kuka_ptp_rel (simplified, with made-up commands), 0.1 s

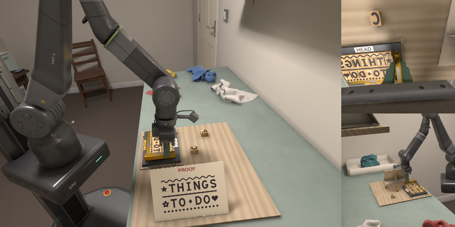R joints -27 38 102 0 44 0, 443 125 67, -8 -4 -100, 46 -89 0, 14. Torso joints 431. Base. Camera 681 -294 519, -38 76 -53, 92 39 -9

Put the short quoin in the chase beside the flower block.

PTP_REL {A1 0.01, A2 0.33, A3 0.15, A4 0.00, A5 -0.48, A6 -0.01}
GRIP(7.5)
